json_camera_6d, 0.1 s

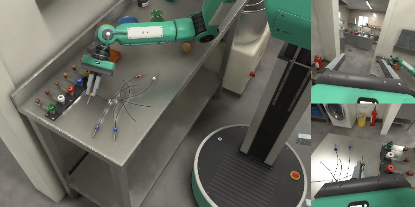R -228 -40 1143, -26 96 7, -97 -26 0, 11. L 247 109 523, -98 -10 17, 18 -76 63, 110. Camera 1782, 0 -62 -78
{"right": {"position": [-0.228, -0.040, 1.143], "rotation": [-0.022, 0.066, -0.998, -0.965, -0.261, 0.003], "gripper": 0.011}, "left": {"position": [0.247, 0.109, 0.523], "rotation": [-0.064, -0.644, -0.762, 0.184, -0.758, 0.625], "gripper": 0.110}}

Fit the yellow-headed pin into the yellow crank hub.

{"right": {"position": [-0.231, -0.053, 1.136], "rotation": [0.119, 0.160, -0.980, -0.966, -0.208, -0.151], "gripper": 0.000}, "left": {"position": [0.247, 0.109, 0.523], "rotation": [-0.064, -0.645, -0.762, 0.184, -0.758, 0.626], "gripper": 0.110}}
